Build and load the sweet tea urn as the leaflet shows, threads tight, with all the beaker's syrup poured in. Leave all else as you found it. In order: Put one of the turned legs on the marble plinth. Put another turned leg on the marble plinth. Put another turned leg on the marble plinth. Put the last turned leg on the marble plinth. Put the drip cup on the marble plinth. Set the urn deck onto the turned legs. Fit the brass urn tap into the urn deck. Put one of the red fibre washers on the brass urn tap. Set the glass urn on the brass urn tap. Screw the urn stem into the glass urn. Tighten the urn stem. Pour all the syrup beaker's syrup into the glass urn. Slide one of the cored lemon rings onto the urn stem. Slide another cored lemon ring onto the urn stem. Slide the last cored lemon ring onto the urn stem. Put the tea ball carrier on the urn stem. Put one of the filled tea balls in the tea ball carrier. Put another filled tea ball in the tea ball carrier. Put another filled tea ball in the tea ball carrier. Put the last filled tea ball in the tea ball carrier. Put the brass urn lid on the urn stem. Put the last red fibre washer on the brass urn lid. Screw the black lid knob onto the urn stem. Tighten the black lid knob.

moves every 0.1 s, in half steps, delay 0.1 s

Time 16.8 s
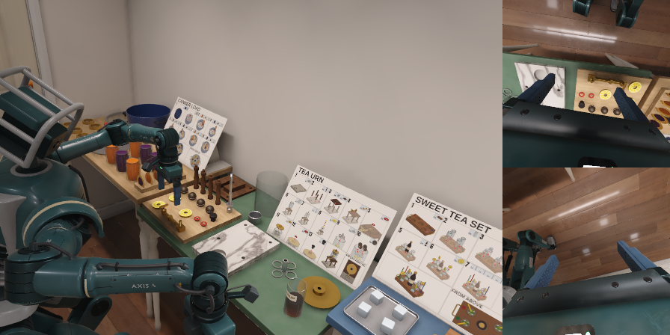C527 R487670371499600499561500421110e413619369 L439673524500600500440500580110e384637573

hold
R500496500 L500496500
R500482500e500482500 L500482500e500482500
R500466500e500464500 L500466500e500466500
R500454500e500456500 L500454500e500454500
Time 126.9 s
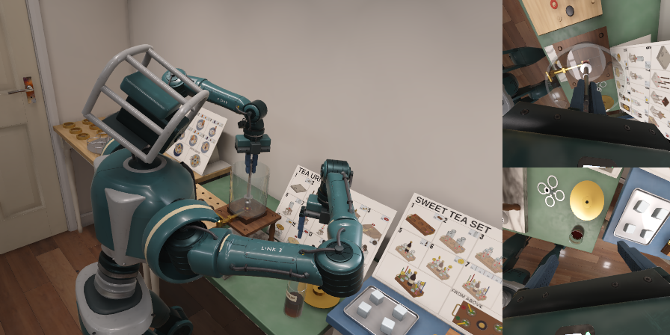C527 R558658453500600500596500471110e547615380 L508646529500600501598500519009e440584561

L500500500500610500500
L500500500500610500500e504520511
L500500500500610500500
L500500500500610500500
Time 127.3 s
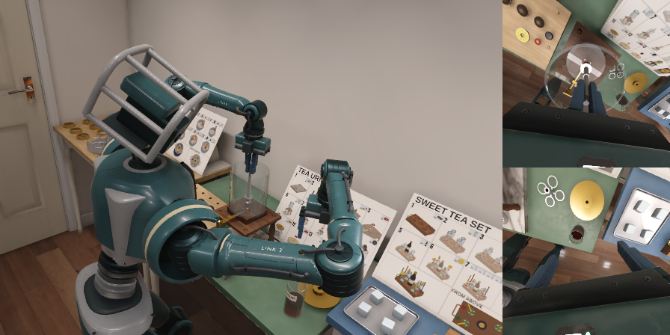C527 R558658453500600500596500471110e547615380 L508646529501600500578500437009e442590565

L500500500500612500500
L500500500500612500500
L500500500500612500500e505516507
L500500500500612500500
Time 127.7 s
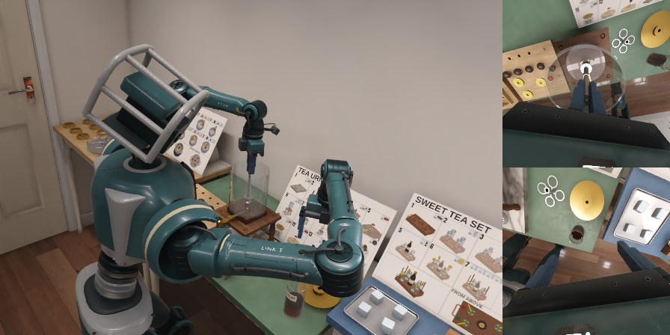C527 R558658453500600500596500471110e547615380 L508646529501600500506500400009e443595567

L500500500500610500500
L500500500500610500500
L500500500500610500500
L500500500502612499500e505514502
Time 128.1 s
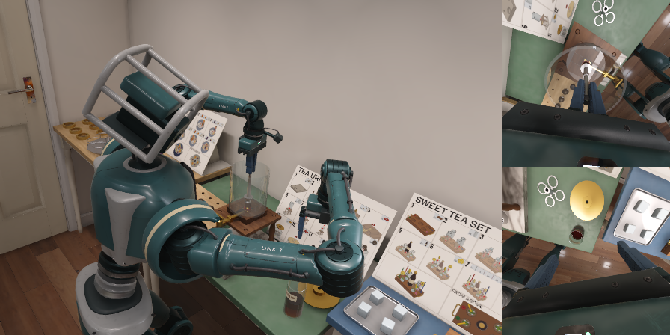C527 R558658453500600500596500471110e547615380 L508646529501600500431500427009e444600569

L500500500502612499500
L500500500502612499500
L500500500502610499500
L500500500502610499500e505512502
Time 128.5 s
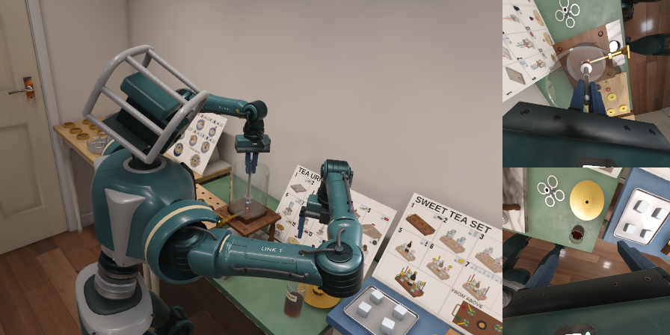C527 R558658453500600500596500471110e547615380 L508646529501600500400501491009e445602569

L500500500502612499500
L500500500502612499500
L500500500502610499500
L500500500502610499500e504510501
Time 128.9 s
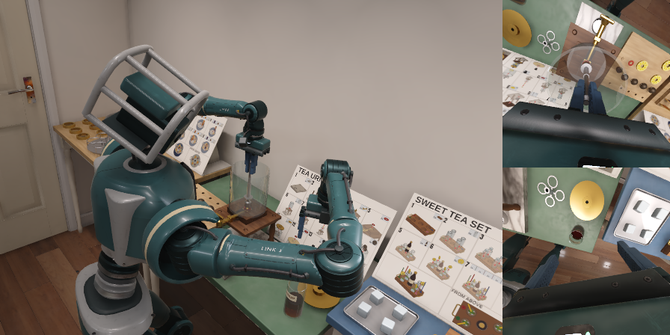C527 R558658453500600500596500471110e547615380 L508646529500600500433500574009e447607570

L500500500502612499500
L500500500500588500500
L502500499500542500500
hold
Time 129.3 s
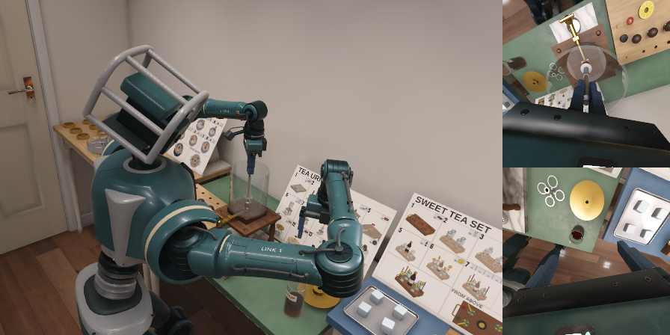C527 R558658453500600500596500471110e547615380 L508647529500600500495500600009e448609570

L500500500
hold
L500500500499500498515
hold
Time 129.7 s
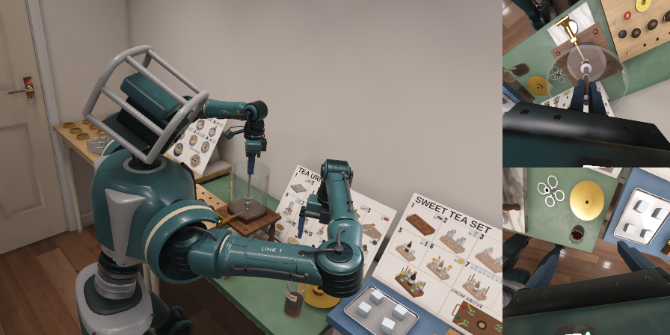C527 R558658453500600500596500471110e547615380 L508647529500600500496500600009e447609571

hold
hold
L500500500500476500500
L500500500500432500500
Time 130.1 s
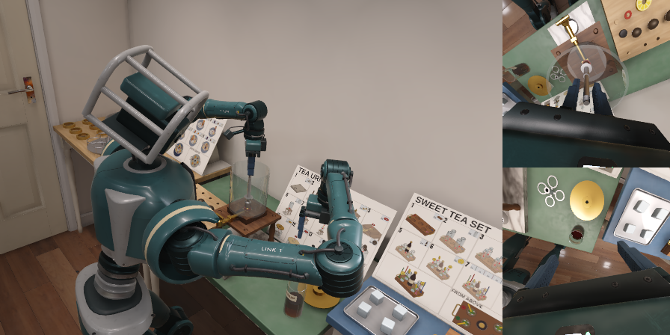C527 R558658453500600500596500471110e547615380 L508647529501600500496500600024e447609571

L500500500500400500500e495482498
L500500500500390500500
L500500500500390500500
L500500500500390500500e494480496
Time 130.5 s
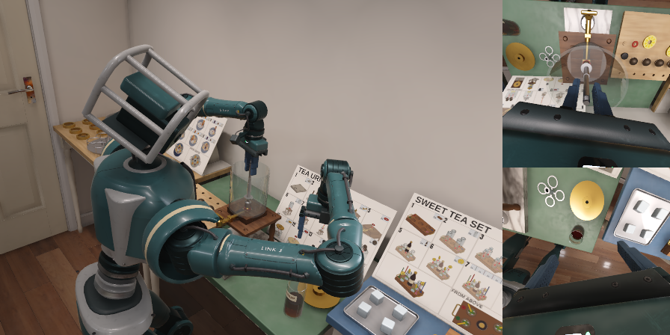C527 R558658453500600500596500471110e547615380 L508647529501600500430500571024e446606570

L500500500500390500500
L500498500500388500500
L500500500500388500500
L500500500499390498500e492482496
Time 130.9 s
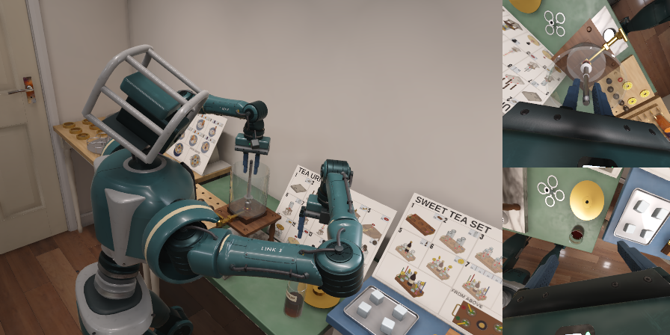C527 R558658453500600500596500471110e547615380 L508647529500600500400500508024e446603569

L500500500499390498500
L500500500500388500500
L500500500500388500500e494480494
L500500500500390500500
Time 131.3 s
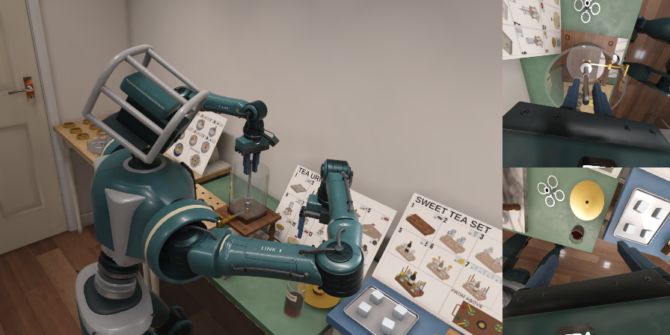C527 R558658453500600500596500471110e547615380 L508647529500600500434500425024e444598568

L500500500500390500500
L500500500499390498500e493478492
L500500500499388498500
L500498500500388500500
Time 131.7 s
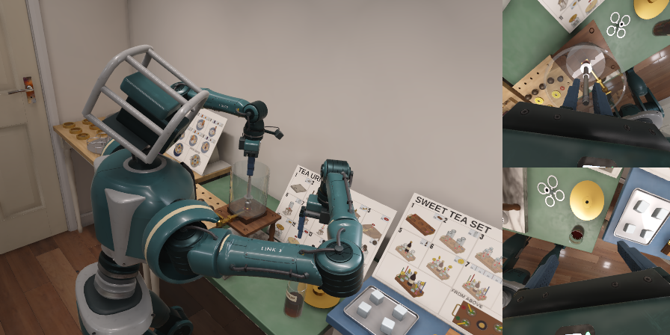C527 R558658453500600500596500471110e547615380 L508647529501600500510500400024e442594567

L500498500500390500500
L500500500500390500500e493474488
L498500501500388500500
L500500500500388500500
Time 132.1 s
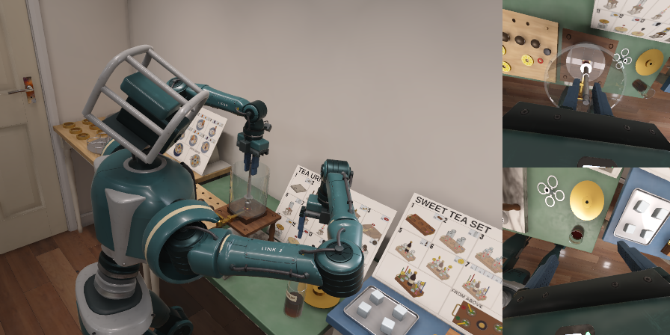C527 R558658453500600500596500471110e547615380 L508647529501600500580500440024e441589564

L500500500500390500500
L500500500500390500500e494472483
L500498500499414498500
L500500500500458500500
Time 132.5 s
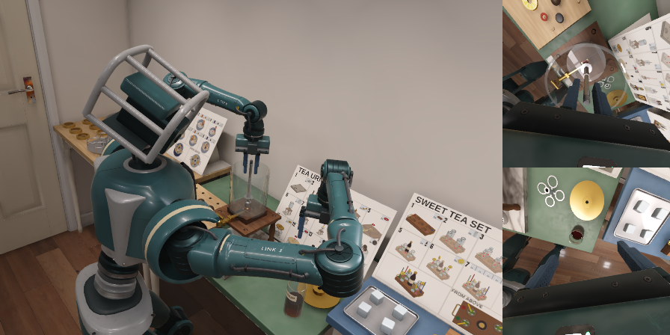C527 R558658453500600500596500471110e547615380 L508647529501600501599499516024e440584561

hold
L500500500500500500500
hold
L500498500500500500500
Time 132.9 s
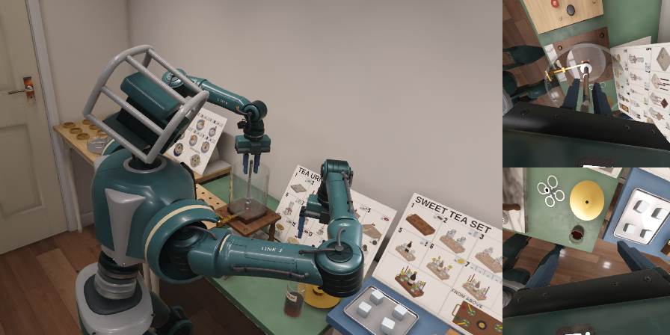C527 R558658453500600500596500471110e547615380 L508647529501600500597499526024e440584561

L501500502500500500476
hold
hold
hold
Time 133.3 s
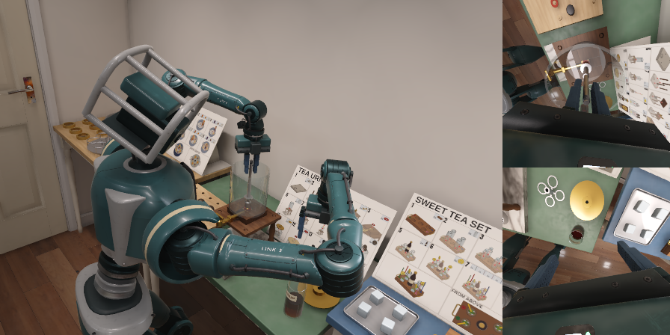C527 R558658453500600500596500471110e547615380 L508647529501600500597499526010e440584561

hold
hold
L500500500500524500500
L500500500500568500500
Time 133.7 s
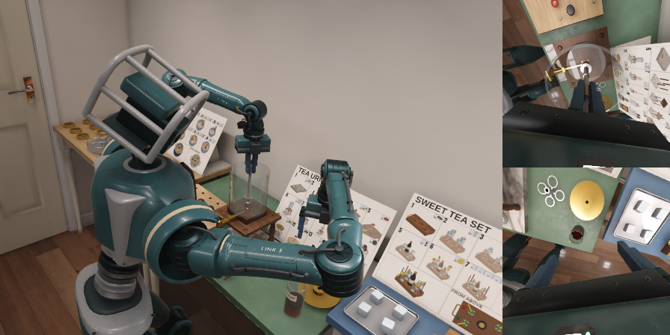C527 R558658453500600500596500471110e547615380 L508647529501600500597499524009e440584561

L500500500500600500500
L500500500500608500500
L499500498500610500500e504520511
L499500498500612500500
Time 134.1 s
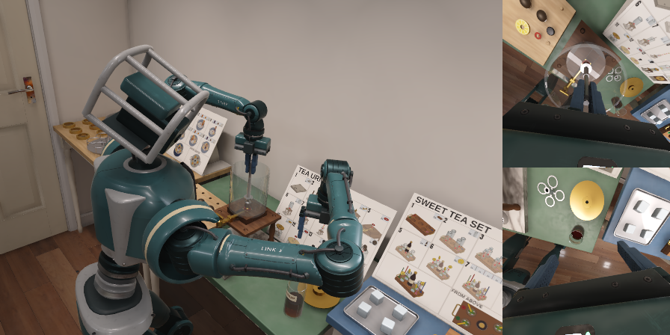C527 R558658453500600500596500471110e547615380 L508647529501600500589500455009e441588564

L500500500500612500500
L500500500500610500500
L500500500500610500500e505518509
L499500498500612500500
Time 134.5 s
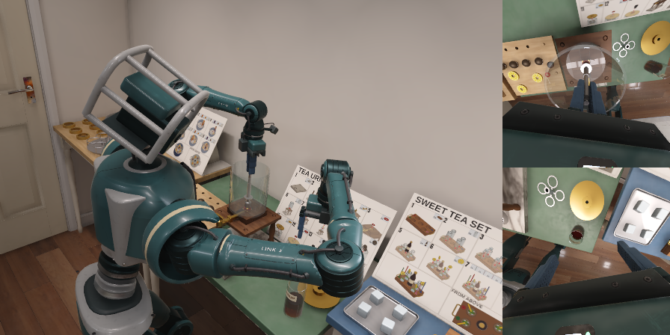C527 R558658453500600500596500471110e547615380 L508647529501600500527500404009e443593566

L500500500500612500500
L500500500500612500500
L500500500500610500500e504516505
L500500500500610500500
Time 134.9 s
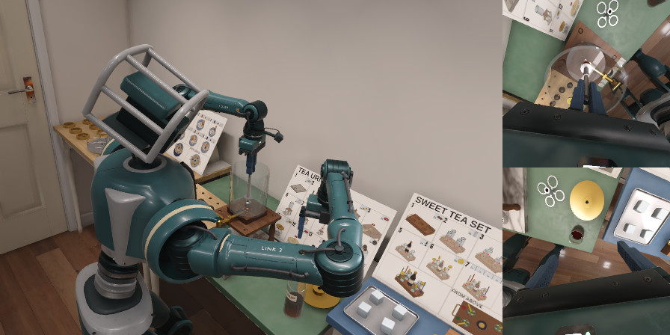C527 R558658453500600500596500471110e547615380 L508647529501600500439500421009e444599568

L500500500500612500500
L500500500500610500500
L500500500502610499500e505512502
L500500500502612499500
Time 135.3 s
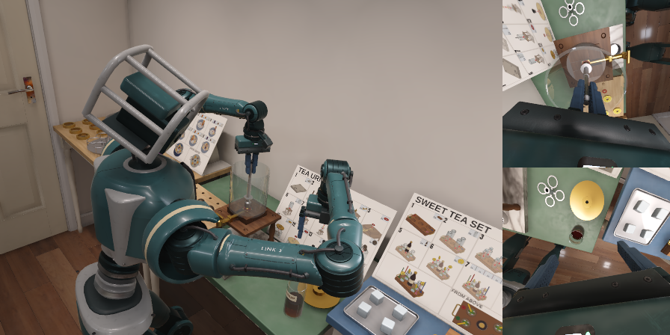C527 R558658453500600500596500471110e547615380 L508647529500600500400500490009e445602569

L500500500500612500500
L500500500500610500500
L500500500502610499500e505512502
L500500500502612499500
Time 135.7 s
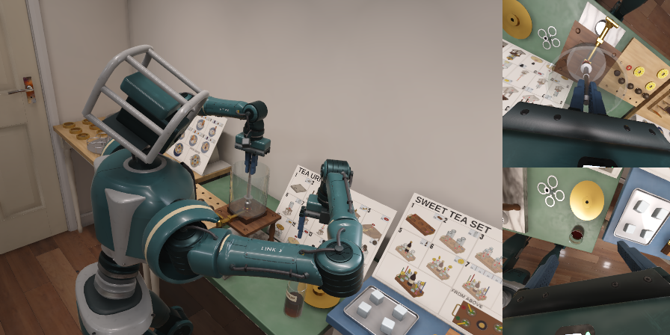C527 R558658453500600500596500471110e547615380 L508647529500600500425500566009e446606570

L500502500500612500500
L500502500500612500500
L500500500502586499500e503510501
L502500499500542500500
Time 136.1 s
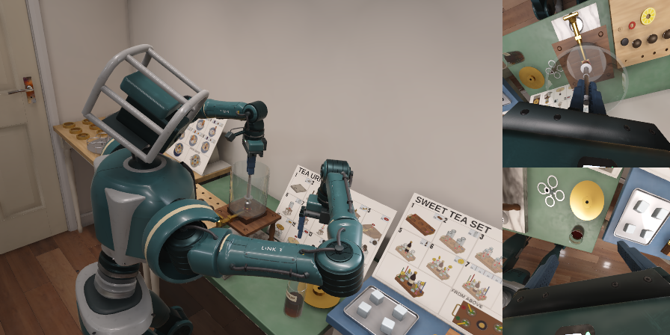C527 R558658453500600500596500471110e547615380 L508647529500600500486500599009e447609571

hold
hold
L500500500
L500500500499500498515
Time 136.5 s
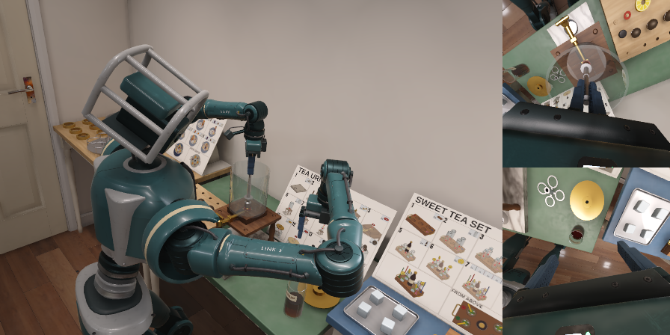C527 R558658453500600500596500471110e547615380 L508647529500600500497500600009e448609571

hold
L500502500500500500500
hold
L500500500500476500500
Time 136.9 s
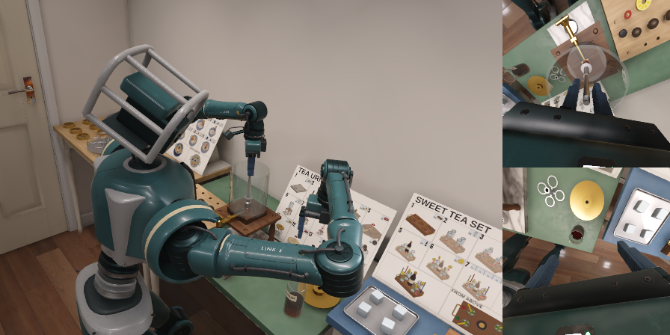C527 R558658453500600500596500471110e547615380 L508647529500600500497500600024e448609571

L500500500500432500500
L500500500500402500500e495482498
L500500500500392500500
L500498500500390500500
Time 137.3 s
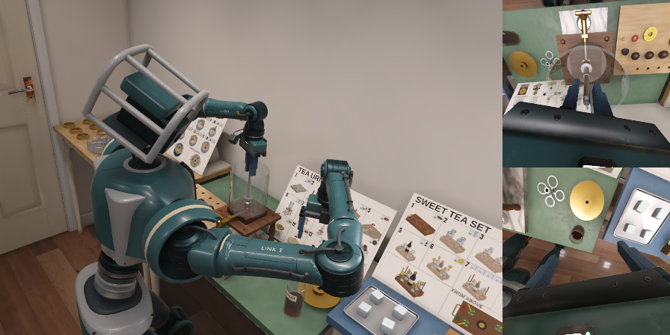C527 R558658453500600500596500471110e547615380 L508647529500600500447500585024e447608570

L500500500500390500500e493486498
L500500500500390500500
L500500500500390500500
L500500500499390498500e492480496
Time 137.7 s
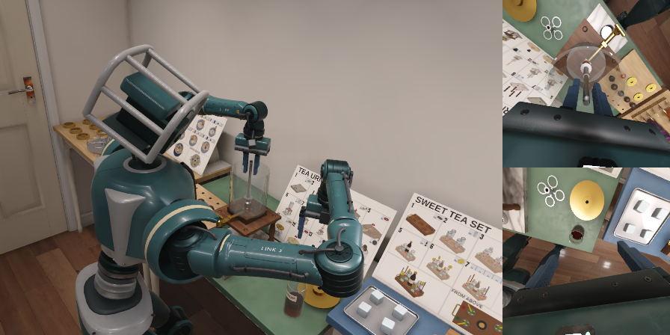C527 R558658453500600500596500471110e547615380 L508647529500600500400500510024e446604570

L500500500499390498500
L500500500500390500500
L500500500500390500500e494480494
L500498500500392500500
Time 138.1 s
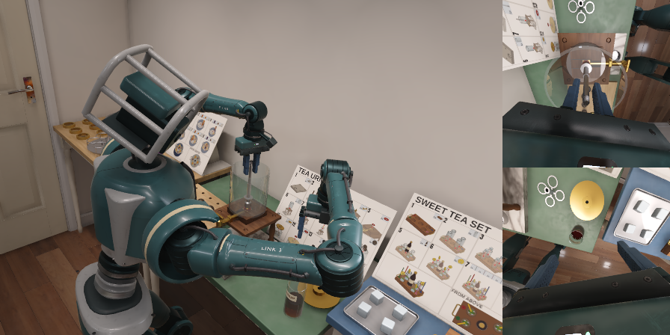C527 R558658453500600500596500471110e547615380 L508647529500600500418500442024e445601569

L500500500500390500500
L500500500500390500500
L500500500499390498500e493478492
L500500500499392498500
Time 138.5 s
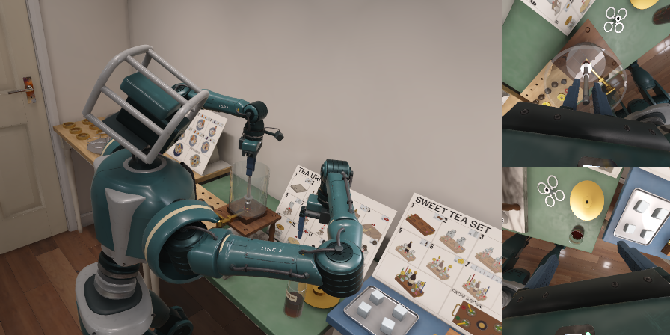C527 R558658453500600500596500471110e547615380 L508647529501600500486500401024e444597568

L500500500500392500500
L500500500500390500500
L500500500500390500500e493474488
L500500500500390500500
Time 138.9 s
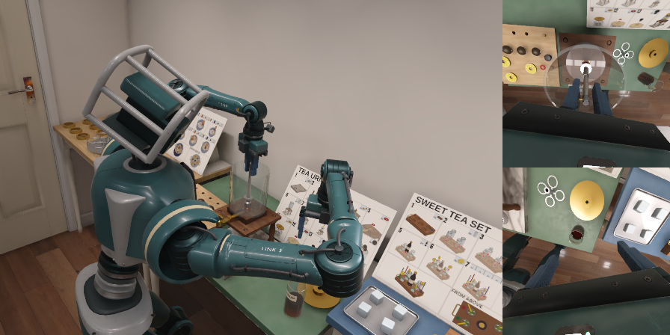C527 R558658453500600500596500471110e547615380 L508647529501600500570500429024e442591565

L500498500500392500500
L500500500500392500500
L500500500500390500500e495472485
L500500500500390500500
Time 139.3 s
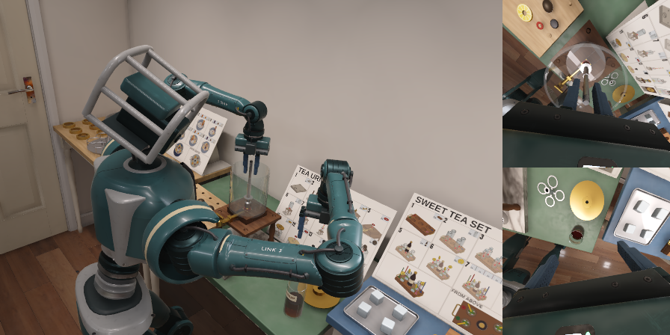C527 R558658453500600500596500471110e547615380 L508647529500600500600500501024e441586562

L500498500499390498500
L500500500499414498500
L500500500500458500500
L500500500
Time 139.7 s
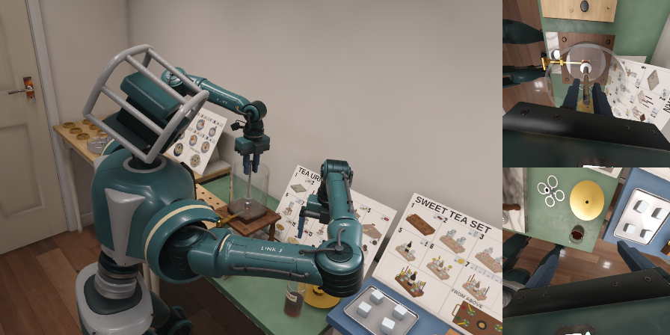C527 R558658453500600500596500471110e547615380 L508647529501600501583499556024e440582560

hold
L500500500500500500500
L500500500
hold
L500500500500500500476
hold
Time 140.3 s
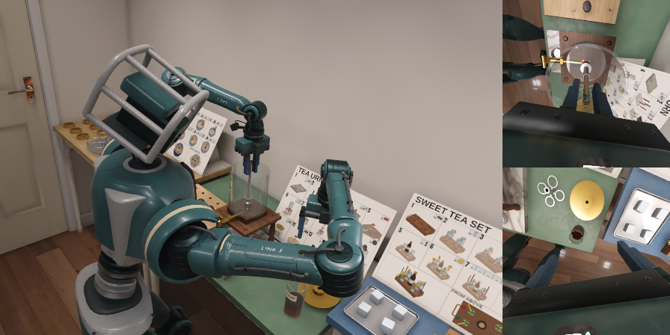C527 R558658453500600500596500471110e547615380 L508647529501600501582499557024e440582560

hold
hold
hold
hold
L500500500500526500500
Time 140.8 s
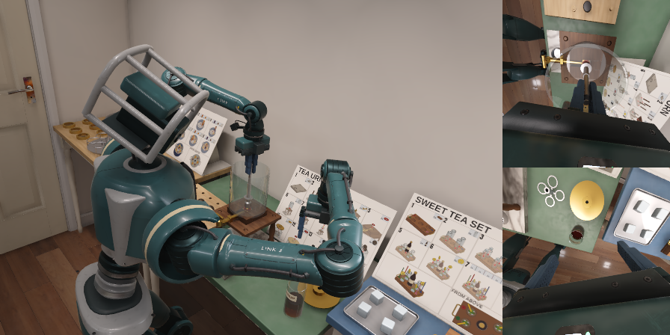C527 R558658453500600500596500471110e547615380 L508647529500600500582499557009e440582560

L500500500500568500500
L500500500500598500500e503520514
L500500500500610500500
L500500500500612500500
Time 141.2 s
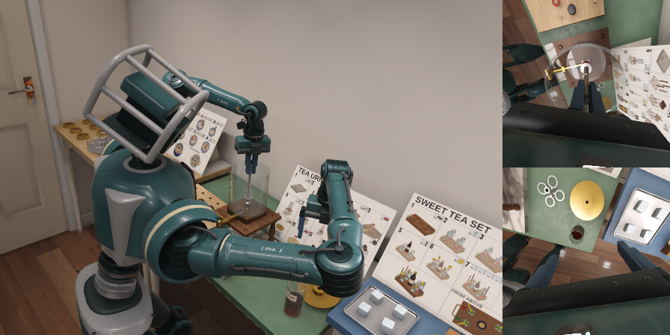C527 R558658453500600500596500471110e547615380 L508647529500600500598499518009e441585562

L500500500500610500500
L500500500500610500500
L500500500500612500500e503520509
L500500500500612500500
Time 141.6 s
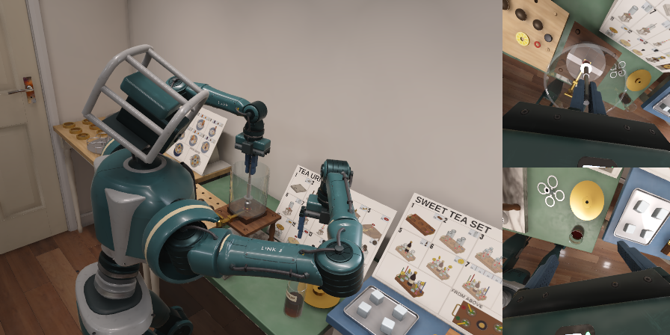C527 R558658453500600500596500471110e547615380 L508647529500600500580500440009e442591565

L500500500500610500500
L500500500500610500500
L500500500500612500500e505516507
L500500500500612500500
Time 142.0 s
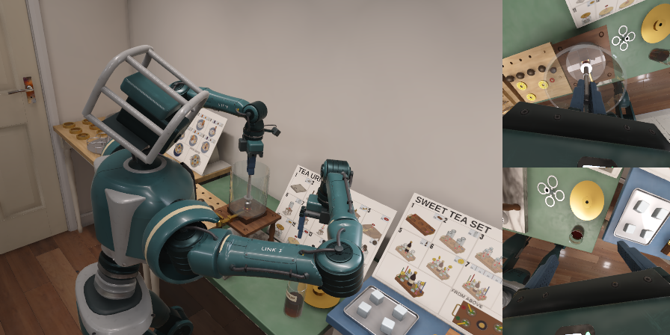C527 R558658453500600500596500471110e547615380 L508647529501600500500500400009e443596567

L500500500500610500500
L500500500500610500500
L500500500500610500500e504516505
L500500500500612500500
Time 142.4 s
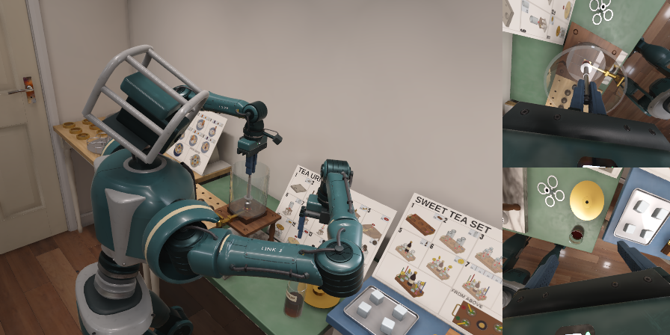C527 R558658453500600500596500471110e547615380 L508647529501600500434500425009e444600569

L500500500500612500500
L500500500500610500500
L500500500500610500500e505512502
L500500500500612500500
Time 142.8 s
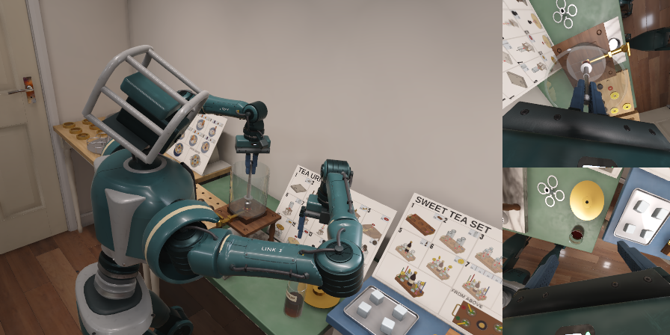C527 R558658453500600500596500471110e547615380 L508647529500600500400500507009e446604570

L499500498502612499500
L500500500502610499500
L500500500500612500500e503514503
L500502500500588500500
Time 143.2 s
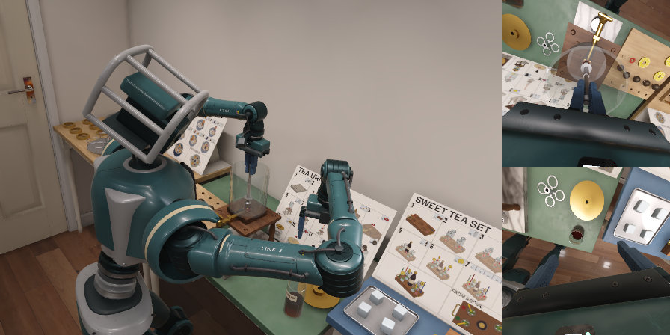C527 R558658453500600500596500471110e547615380 L508647529501600500429500571009e447607570

L499502498500544500500
hold
hold
R500500500500500500470 L500500500501500502540
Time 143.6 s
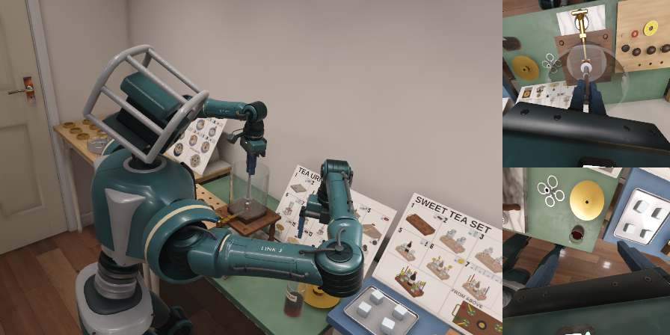C527 R558658453500600500596500471110e547615380 L508647529501600500462500593009e447608571

L500500500501500502540
L500500500500500500540
L500500500500500500540
L500500500500500500534
